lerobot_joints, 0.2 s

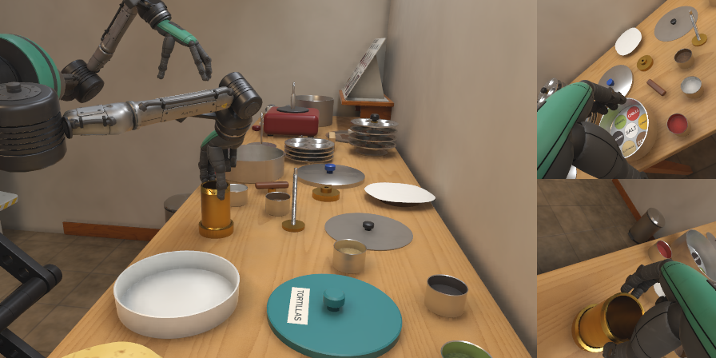R joints 93 -6 -79 43 113 -85 -74, 508 143 99, 0 -1 -100, -53 85 -1, 63, tips 15 7 124, 23 85 125, 6 86 125, -10 40 66, -21 39 60. L joints -34 77 86 120 92 -98 18, 358 426 295, 0 0 -100, -100 0 0, 96, tips 15 12 123, 21 -106 124, 4 -106 125, -13 -107 122, -28 -104 102. Torso joints 233. Base. Camera 712 -647 384, -11 94 -31, 99 12 2
{"right_j1.pos": 93.5, "right_j2.pos": -6.4, "right_j3.pos": -78.7, "right_j4.pos": 42.6, "right_j5.pos": 113.4, "right_j6.pos": -84.6, "right_j7.pos": -74.0, "right_grip.pos": 66, "right_thumb_x.pos": 15.4, "right_thumb_y.pos": 7.4, "right_thumb_z.pos": 124.5, "right_index_x.pos": 23.4, "right_index_y.pos": 85.4, "right_index_z.pos": 125.5, "right_middle_x.pos": 5.9, "right_middle_y.pos": 85.8, "right_middle_z.pos": 125.4, "right_ring_x.pos": -9.7, "right_ring_y.pos": 40.2, "right_ring_z.pos": 65.7, "right_little_x.pos": -21.4, "right_little_y.pos": 38.9, "right_little_z.pos": 59.8, "left_j1.pos": -33.6, "left_j2.pos": 77.2, "left_j3.pos": 86.4, "left_j4.pos": 120.4, "left_j5.pos": 91.7, "left_j6.pos": -97.9, "left_j7.pos": 17.8, "left_grip.pos": 100, "left_thumb_x.pos": 15.0, "left_thumb_y.pos": 12.0, "left_thumb_z.pos": 123.1, "left_index_x.pos": 21.1, "left_index_y.pos": -105.7, "left_index_z.pos": 124.2, "left_middle_x.pos": 4.0, "left_middle_y.pos": -106.2, "left_middle_z.pos": 125.3, "left_ring_x.pos": -12.5, "left_ring_y.pos": -106.9, "left_ring_z.pos": 121.5, "left_little_x.pos": -28.1, "left_little_y.pos": -104.4, "left_little_z.pos": 102.2, "t1.pos": 233.3, "forward.pos": 0.0, "left.pos": 0.0, "turn_left.pos": 0.0}

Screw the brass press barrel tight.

{"right_j1.pos": 93.1, "right_j2.pos": -4.6, "right_j3.pos": -78.5, "right_j4.pos": 44.8, "right_j5.pos": 113.2, "right_j6.pos": -83.4, "right_j7.pos": -72.5, "right_grip.pos": 41, "right_thumb_x.pos": 15.4, "right_thumb_y.pos": 18.4, "right_thumb_z.pos": 124.5, "right_index_x.pos": 23.4, "right_index_y.pos": 73.4, "right_index_z.pos": 125.5, "right_middle_x.pos": 5.9, "right_middle_y.pos": 73.8, "right_middle_z.pos": 125.4, "right_ring_x.pos": -9.7, "right_ring_y.pos": 40.2, "right_ring_z.pos": 65.7, "right_little_x.pos": -21.7, "right_little_y.pos": 38.8, "right_little_z.pos": 59.5, "left_j1.pos": -33.6, "left_j2.pos": 77.3, "left_j3.pos": 86.4, "left_j4.pos": 120.4, "left_j5.pos": 91.7, "left_j6.pos": -97.9, "left_j7.pos": 17.9, "left_grip.pos": 100, "left_thumb_x.pos": 15.0, "left_thumb_y.pos": 12.0, "left_thumb_z.pos": 123.1, "left_index_x.pos": 21.1, "left_index_y.pos": -105.7, "left_index_z.pos": 124.2, "left_middle_x.pos": 4.0, "left_middle_y.pos": -106.2, "left_middle_z.pos": 125.3, "left_ring_x.pos": -12.5, "left_ring_y.pos": -106.9, "left_ring_z.pos": 121.5, "left_little_x.pos": -28.1, "left_little_y.pos": -104.4, "left_little_z.pos": 102.2, "t1.pos": 233.3, "forward.pos": 0.0, "left.pos": 0.2, "turn_left.pos": 0.0}
